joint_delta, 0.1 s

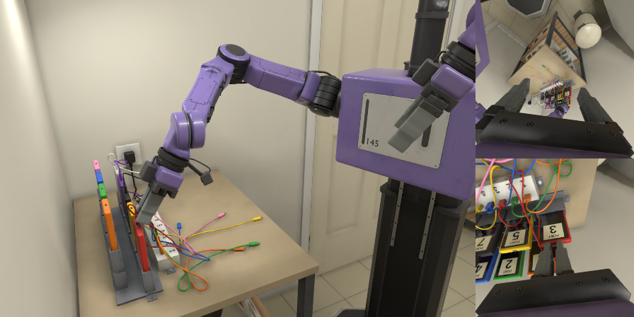R joints 121 43 48 92 -83 -65 86, 655 -292 956, 52 -16 -84, 29 96 0, 11. L joints 152 61 67 129 -22 -81 18, 348 98 1158, 17 -48 -86, 94 34 0, 94. Torso joints 713. Base. Camera 926 333 1343, -61 -70 -37, -74 67 -3

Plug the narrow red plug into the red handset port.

R491497496496491511501489 L498498500498499501499500 B500500500
